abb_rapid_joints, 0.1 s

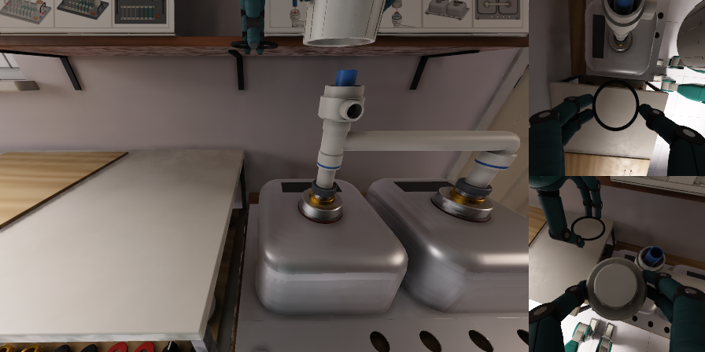R joints 128 70 -91 128 -95 64 -19, 451 -86 346, 55 20 -81, 35 -94 0, 69, tips 0 -45 145, 12 41 147, -12 42 147. L joints 111 28 -66 57 -85 103 -124, 554 17 317, 1 0 -100, -100 -5 -1, 62, tips 0 39 146, 12 -40 147, -12 -40 147. Torso joints 471. Base. Head 0 30. Camera 198 0 267, 87 0 -50, 0 -100 0
T_ROB_R: MoveAbsJ [128.0,69.5,-90.7,128.1,-95.3,64.1,-19.1], vmax, fine, tool0;
T_ROB_R: g_MoveTo 69.2;
T_ROB_R: Set_thumb [0.0,-44.6,145.4];
T_ROB_R: Set_index [11.5,41.2,146.6];
T_ROB_R: Set_middle [-11.5,42.2,146.5];
T_ROB_L: MoveAbsJ [110.7,28.3,-66.4,56.8,-85.3,103.1,-123.6], vmax, fine, tool0;
T_ROB_L: g_MoveTo 62.3;
T_ROB_L: Set_thumb [0.0,39.3,145.8];
T_ROB_L: Set_index [11.5,-40.2,147.2];
T_ROB_L: Set_middle [-11.5,-40.0,146.7];
Set_torso [471.2];
Set_base [0.0,0.0,0.0];
Set_head [0.0,29.9];

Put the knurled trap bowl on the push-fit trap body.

T_ROB_R: MoveAbsJ [128.1,69.4,-90.7,128.1,-95.3,64.2,-19.1], vmax, fine, tool0;
T_ROB_R: g_MoveTo 54.6;
T_ROB_R: Set_thumb [0.0,-15.9,139.5];
T_ROB_R: Set_index [11.5,16.3,141.7];
T_ROB_R: Set_middle [-11.5,18.3,142.6];
T_ROB_L: MoveAbsJ [110.7,28.5,-66.3,56.9,-85.3,103.1,-123.6], vmax, fine, tool0;
T_ROB_L: g_MoveTo 60.6;
T_ROB_L: Set_thumb [0.0,39.2,145.7];
T_ROB_L: Set_index [11.5,-39.4,147.1];
T_ROB_L: Set_middle [-11.5,-39.2,146.6];
Set_base [0.9,-28.8,0.0];
